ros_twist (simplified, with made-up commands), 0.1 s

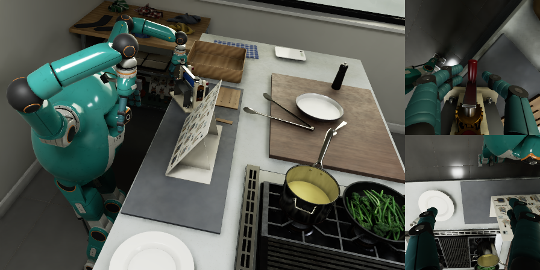R 277 -265 405, 0 0 -100, 0 100 0, 126, tips 0 -75 146, 12 74 147, -12 74 147. L 275 609 71, 0 1 -100, 81 59 0, 35, tips 0 26 146, 12 -26 146, -12 -26 147. Base. Camera 591 -1150 1078, -6 78 -62, 98 16 10

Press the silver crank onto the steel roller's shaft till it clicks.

right_twist: {linear: {x: 0.000, y: 0.000, z: 0.000}, angular: {x: 0.00, y: 0.00, z: 0.00}}
right_gripper: {position: 0.126}
right_thumb: {thumb_x: 0.000, thumb_y: 0.000, thumb_z: 0.000}
right_index: {index_x: 0.000, index_y: 0.000, index_z: 0.000}
right_middle: {middle_x: 0.000, middle_y: 0.000, middle_z: 0.000}
left_twist: {linear: {x: -0.002, y: -0.006, z: -0.051}, angular: {x: 0.00, y: 0.00, z: 0.00}}
left_gripper: {position: 0.035}
left_thumb: {thumb_x: 0.000, thumb_y: 0.000, thumb_z: 0.000}
left_index: {index_x: 0.000, index_y: 0.000, index_z: 0.000}
left_middle: {middle_x: 0.000, middle_y: 0.000, middle_z: 0.000}
cmd_vel: {linear: {x: 0.000, y: 0.000}, angular: {z: 0.00}}
